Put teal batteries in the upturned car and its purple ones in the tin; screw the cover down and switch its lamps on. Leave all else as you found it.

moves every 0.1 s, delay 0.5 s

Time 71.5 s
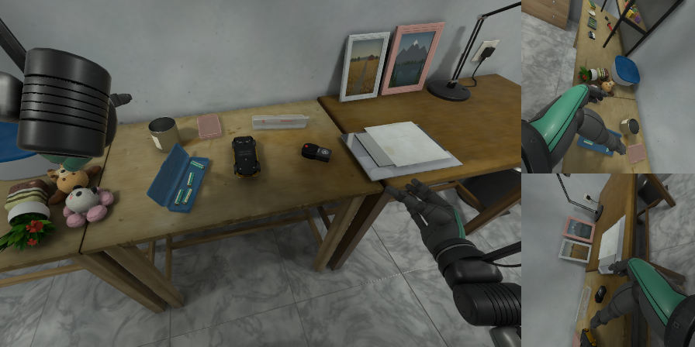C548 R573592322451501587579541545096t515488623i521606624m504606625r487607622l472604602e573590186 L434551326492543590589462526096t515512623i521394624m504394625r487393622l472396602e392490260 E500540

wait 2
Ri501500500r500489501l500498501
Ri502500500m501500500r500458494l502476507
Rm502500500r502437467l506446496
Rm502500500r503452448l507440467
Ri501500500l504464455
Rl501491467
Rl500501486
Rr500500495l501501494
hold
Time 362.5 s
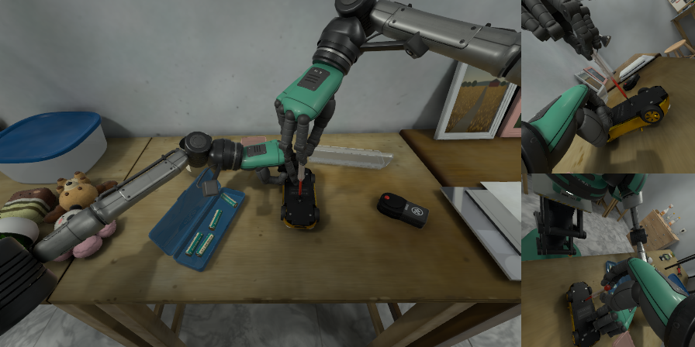C542 R517559330498600497426496433012t515533625i524560626m506561625r490543556l478542551e577521281 L517591343559581504419559495000t521456580i517450625m506456575r490460566l478462560e415570279 E505525

R500500500500508500500r500500502 Li500498500
R500499500500514500500r500500502l501500501
R500499501501520500500r500500502l501500501
R500499501501527499500r500500502e527495487
R500499501501534499500
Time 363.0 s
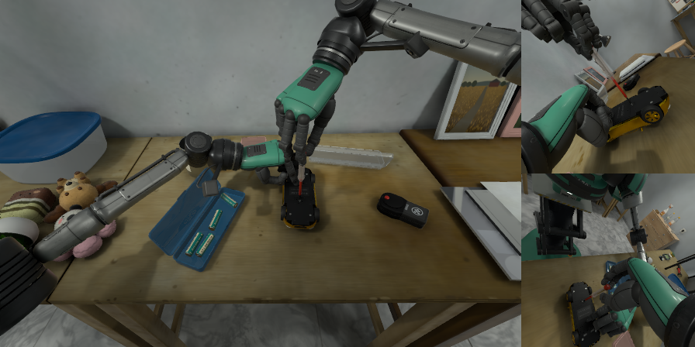C542 R517559330498600497426496433013t515533625i524562626m506561625r490541562l478540557e577521281 L517591343559581504419559495000t521456580i517450625m506456575r490460566l478462560e415570279 E505525

R500498501501539499500r500499501
R500499501501543499500e531488478 Li499497500
R500499502501545499500
R500499502500546499500e521477477 Li499497500
R500498501500546500500
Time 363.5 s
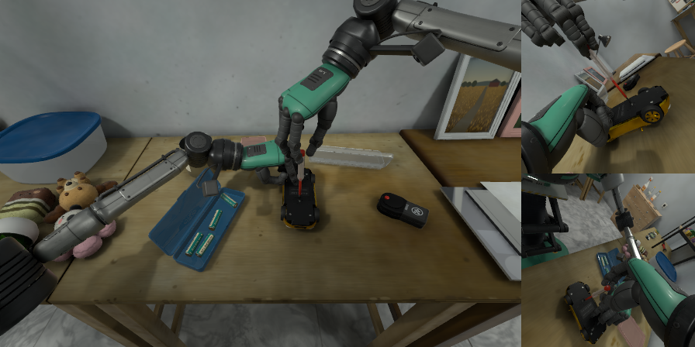C542 R517559330498600499408498462014t515532625i523561626m506561625r490541565l479539559e585521278 L517591343559581504419559495000t521456580i517450625m506456575r490460566l478462560e415570279 E505525

R501498501501546500500
R501499501501546501500
R501499501500546501500e492466488
R501499501500546500500
R501499501500546499500
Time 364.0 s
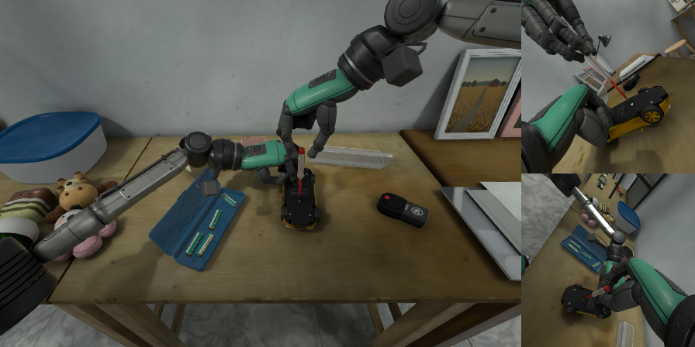C542 R517558331501600500407501536014t515532625i523561626m506561625r490540566l479539559e598514267 L517591343559581504419559495000t521456580i517450625m506456575r490460566l478462560e415570279 E505525

R501499501500546499500
R502500500500546499500
R503500500500547499500e468487513
R502500500500547499500
R501500500500547499500
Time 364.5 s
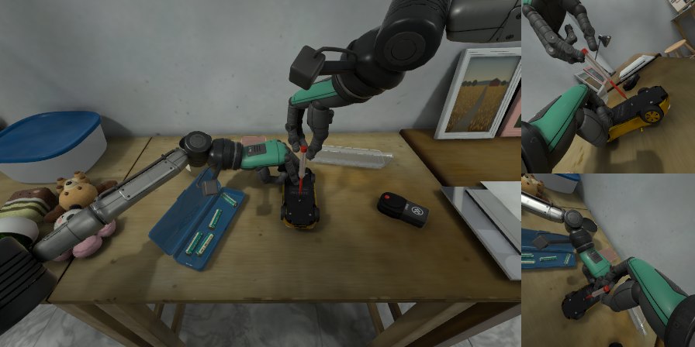C542 R517557332500600500460500592014t515532625i523561626m506561625r490540566l479539559e597499260 L517590342559581504419559495000t521456580i517450625m506456575r490460566l478462560e415569279 E505525

R501500499500546499500e457493514
R501500499500545499500
R501500499499543499500
R501501498499538499500e467504511
R500500498499532499500
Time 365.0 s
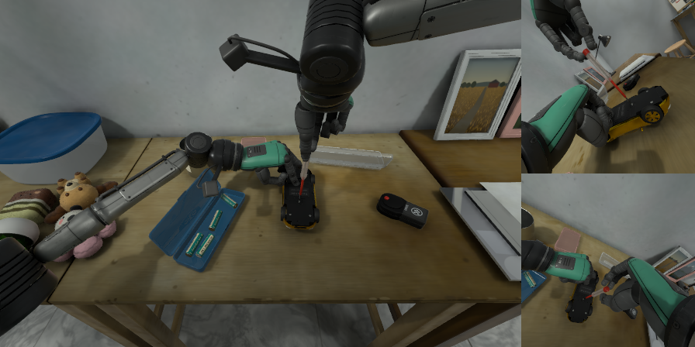C542 R518558332499600500538500592014t515532625i523561626m506561625r490540566l479539559e583490265 L517591343558581504419559495000t521456580i517450625m506456575r490460566l478462560e415570280 E505525

R500499499499525500500
R500500500500519500500
R501500500500512500500
hold
hold
